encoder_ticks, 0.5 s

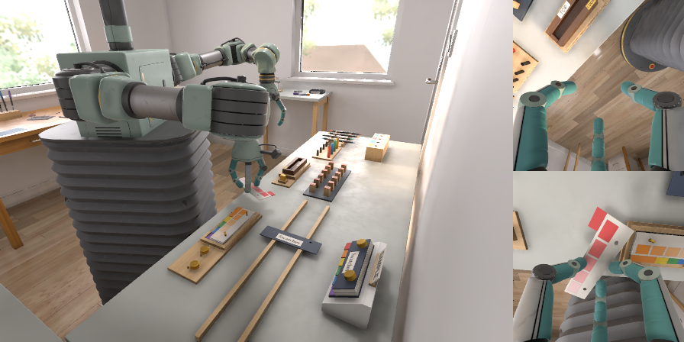R joints 89 22 -102 123 -126 96 33, 365 -51 65, -1 0 -100, -76 -64 1, 36, tips 0 -29 147, 19 16 144, -19 16 144. L joints 106 59 -101 123 -116 106 -99, 405 282 170, 0 0 -100, -62 -78 0, 75, tips 0 46 146, 39 -23 146, -39 -23 146. Torso joints 301. Base. Camera 471 -782 460, -10 90 -43, 100 10 -3
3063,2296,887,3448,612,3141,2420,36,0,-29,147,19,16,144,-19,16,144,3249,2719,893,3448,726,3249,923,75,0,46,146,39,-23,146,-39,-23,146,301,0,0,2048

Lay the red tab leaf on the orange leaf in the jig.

3172,2355,742,3521,674,2981,1665,21,0,-18,143,15,8,142,-15,9,142,3249,2720,893,3448,726,3249,923,75,0,46,146,40,-23,146,-40,-23,146,301,0,0,2048
